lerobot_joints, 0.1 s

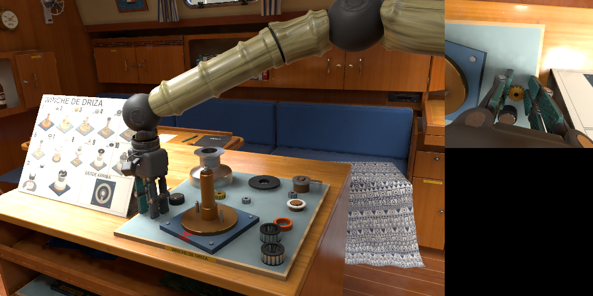R joints 102 7 42 49 -48 -66 -51, 994 -71 32, 0 0 -100, 98 -19 0, 31. Torso joints 666. Base. Camera 446 522 435, 48 -82 -32, -87 -49 -5
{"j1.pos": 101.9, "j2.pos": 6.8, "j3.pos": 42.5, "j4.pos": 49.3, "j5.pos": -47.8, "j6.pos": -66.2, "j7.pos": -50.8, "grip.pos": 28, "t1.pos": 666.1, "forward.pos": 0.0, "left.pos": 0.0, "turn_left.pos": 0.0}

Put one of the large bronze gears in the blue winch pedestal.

{"j1.pos": 102.4, "j2.pos": 7.0, "j3.pos": 42.3, "j4.pos": 49.9, "j5.pos": -47.7, "j6.pos": -66.1, "j7.pos": -49.9, "grip.pos": 23, "t1.pos": 666.3, "forward.pos": 0.1, "left.pos": 0.0, "turn_left.pos": 0.0}
